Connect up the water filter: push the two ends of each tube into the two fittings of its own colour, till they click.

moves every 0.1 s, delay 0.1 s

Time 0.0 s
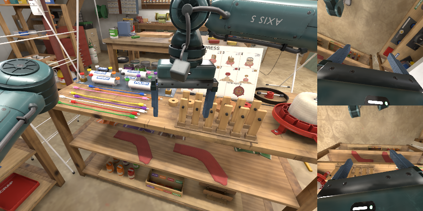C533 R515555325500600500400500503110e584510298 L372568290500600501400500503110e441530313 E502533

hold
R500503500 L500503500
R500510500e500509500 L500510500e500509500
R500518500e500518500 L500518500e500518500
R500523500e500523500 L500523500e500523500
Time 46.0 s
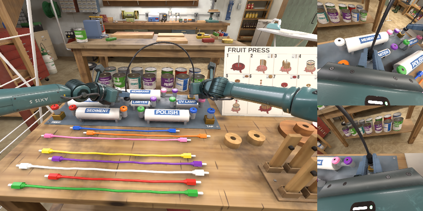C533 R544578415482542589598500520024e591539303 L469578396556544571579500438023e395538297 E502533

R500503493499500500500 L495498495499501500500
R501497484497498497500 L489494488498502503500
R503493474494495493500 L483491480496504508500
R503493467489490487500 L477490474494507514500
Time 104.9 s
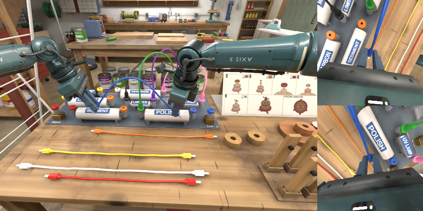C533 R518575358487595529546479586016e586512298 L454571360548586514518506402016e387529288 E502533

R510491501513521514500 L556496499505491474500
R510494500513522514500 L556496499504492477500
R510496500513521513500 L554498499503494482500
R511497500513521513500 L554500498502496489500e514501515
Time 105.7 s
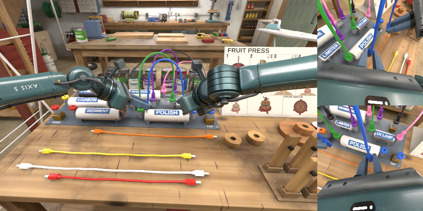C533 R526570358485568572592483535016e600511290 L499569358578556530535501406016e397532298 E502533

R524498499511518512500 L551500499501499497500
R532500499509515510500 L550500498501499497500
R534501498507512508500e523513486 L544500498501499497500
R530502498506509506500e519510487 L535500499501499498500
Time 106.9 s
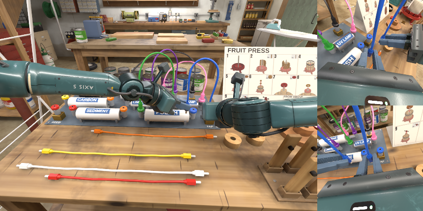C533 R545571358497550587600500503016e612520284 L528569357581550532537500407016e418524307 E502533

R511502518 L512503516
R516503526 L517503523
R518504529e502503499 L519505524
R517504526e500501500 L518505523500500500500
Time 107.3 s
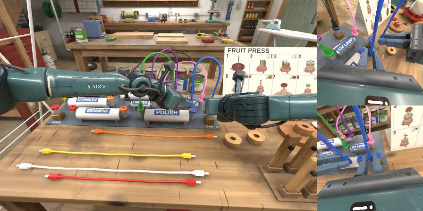C533 R551572367497550586600500503016e613521283 L534571365581550532537500407016e425532311 E502533

R511504519501500500500 L513506517
R507504512 L508505511
R503503506 L503503505
L501501501
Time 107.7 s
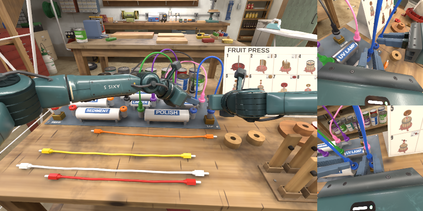C533 R554573373497550587600500503016e613523284 L539572370581550532537500407016e431536313 E502533

hold
L500500500
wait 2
R500503499 L498503501
R500507498 L497506501
R500509499 L498508501
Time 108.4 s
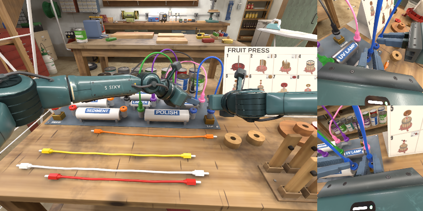C533 R554574373497550587600500503016e613523284 L538573371581550532537500407016e430537313 E502533

R500507501499500500500 L501507500
R500506501 L502507500499500501500
R500506501499500500500 L501507500
hold
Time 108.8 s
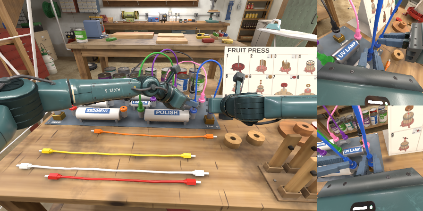C533 R554577373497550587600500503016e613525285 L538575371580550532537500407016e431538313 E502533

hold
hold
L500510499499500502500
L500514499498501503500
L500513499
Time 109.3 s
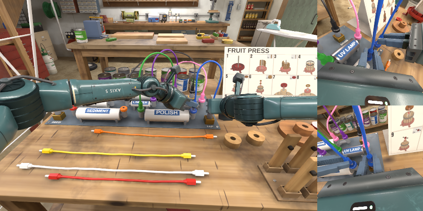C533 R554577373497550587600500503016e613525285 L538576371580550532537500407016e431539313 E502533

hold
hold
R501510500498500500500
R502516500497500500500 L500512499498500502500
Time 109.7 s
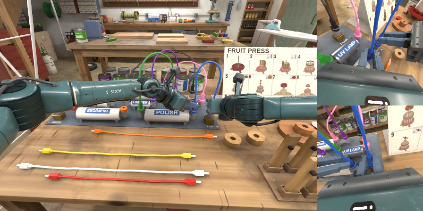C533 R554577373497550587600500503016e613525285 L538577371580550532537500407016e431539313 E502533

R502523500495500500500e497504504 L500519499497500503500
R503526500494501500500e496503505 L500527499496501505500
R503531499493501500500 L500532498495501506500
R504532499492500500500 L499534498495501506500
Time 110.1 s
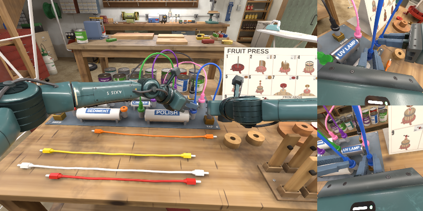C533 R554580374497550586600500503016e613526287 L539578372580550532537500407016e432541314 E502533

R504533499
R503530499492501500500 L500530498495501506500
R502516500496501500500 L500514499497500503500
R500501500499500500500e499495499 L501499500500500500500
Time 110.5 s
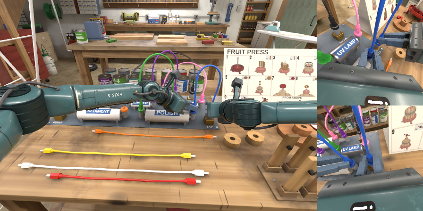C533 R555580374497549587600500503016e614527287 L539579372581550532537500407016e432541314 E502533

R500498501500500500500e501495498 L501495500
R500497501
R500499501500500500500 L501496500
R500500500 L501498500
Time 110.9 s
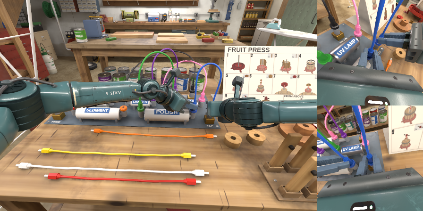C533 R554579373497550587600500503016e613525285 L538578371580551532537500407016e431539313 E502533

R500500500500500500500
hold
hold
R500500500500500500510 L501499500500500499510
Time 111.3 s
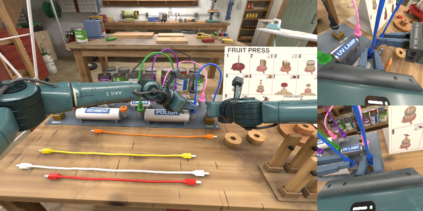C533 R554580373497550587600500503016e613526285 L538578371580551532537500407016e431540313 E502533

R500500500500500500508 L500499500500500499508
R500499498 L497501499
R501497493499500500500 L493498497500500501500
R502491483496497497500 L487488494500501504500
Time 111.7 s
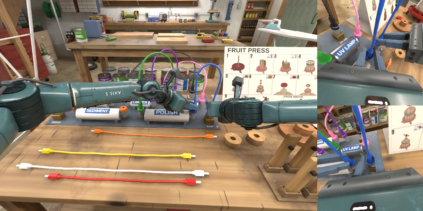C533 R554579372497550587600500503024e614525284 L537578370580550532537500407024e430539313 E502533

R502485474493494494500 L481476490500503508500
R503480467488491490500 L477465487499505515500
R505478462484488486500e511477474 L475457485498507520500
R506476461481485484500 L474457483497508523500
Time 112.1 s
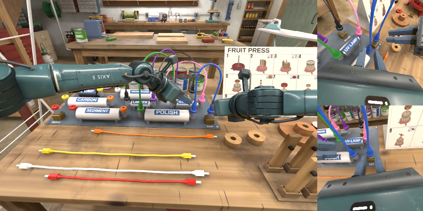C533 R556571359495564577598488516024e618517275 L528564365571565527531506405024e426526310 E502533

R506476461480484484500 L472465482497508525500e507459489
R506475460479484483500 L468482479498509526500
R506476459479484483500 L464502476498509525500
R506476459479483483500 L460520473498508526500
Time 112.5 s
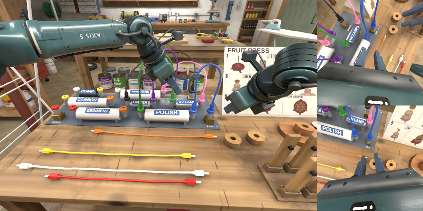C533 R558561342497584554587475543024e619508267 L515557357546587518516512402024e426512306 E502533

R508478459479484483500 L457527472498508526500
R514485460479484483500 L457530471498508526500
R520492461479484483500 L457530472497508526500e497489493
R526499461479484483500 L457531471497508526500e499489494
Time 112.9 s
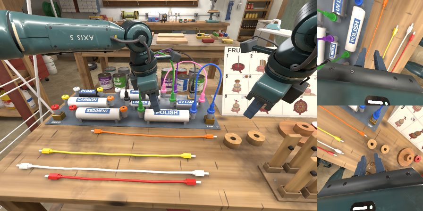C533 R563554325509595528566473570024e618504264 L496569345512598513500513401024e424507303 E502533

R530503463479485483500 L458529472498508525500
R531506463479484482500 L458528472498508525500
R532507463479484482500e502500494 L457527472498508525500
R532506463480484483500e502498492 L458523472498508525500
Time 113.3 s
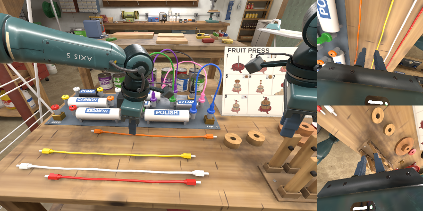C533 R576556309529596504542483589024e619504261 L478581334477597511484508402024e424504301 E502533

R530504465481486484500e502497492 L461518474498507523500
R524504471484488487500 L468513479498506518500
R518503479488492490500 L476508485499504513500
R510501490494496494500 L488503492500502507500
